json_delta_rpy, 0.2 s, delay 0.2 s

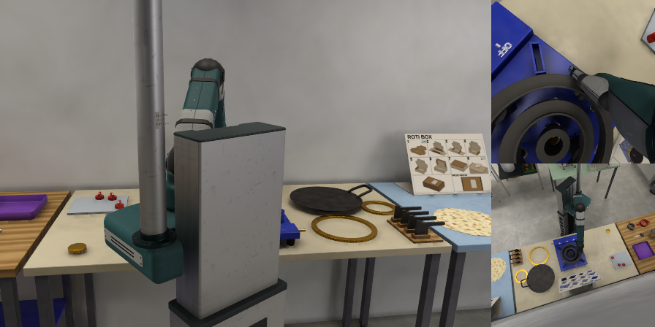R 398 -393 897, -39 -46 -80, 51 62 -60, 0, tips 64 96 79, 23 81 105, 5 84 111. Base. Camera -774 576 1464, 72 -65 -26, -67 -75 3

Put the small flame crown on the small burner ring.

{"arm": {"position": {"x": 7.4, "y": 8.5, "z": 18.9}}}
